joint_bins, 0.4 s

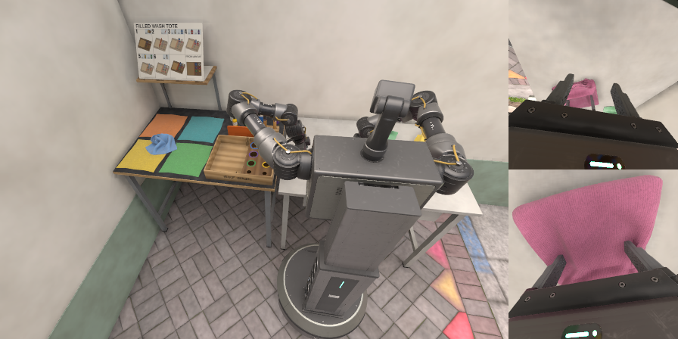R joints 94 7 -125 104 -56 -4 70, 450 -88 803, 0 0 -100, -91 -41 0, 108. L joints 99 43 -110 135 -55 -17 87, 429 178 921, 21 -33 -92, 98 6 21, 69. Torso joints 726. Base. Camera -543 241 1855, 65 15 -74, 17 -98 -6

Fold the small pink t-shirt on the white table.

129 135 128 146 126 120 70 251 130 128 129 129 127 130 130 160 125 128 128 128
